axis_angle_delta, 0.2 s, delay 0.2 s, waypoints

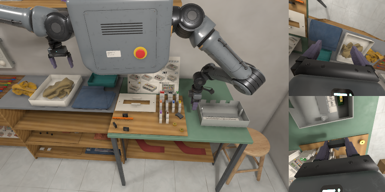R 175 -388 126, 0 1 -100, -100 9 0, 49. L 310 436 378, 0 0 -100, 0 100 0, 94. Base. Camera -668 -65 926, 77 0 -64, -2 -100 -3

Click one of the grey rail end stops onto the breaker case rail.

right position: 0.1 -11.1 -0.3; rotation: -0.84 -0.51 0.17 0.4; gripper: 3.9
left position: 0.0 0.0 0.0; rotation: 0.91 0.42 0.01 0.1
base: 0.0 0.0 0.0
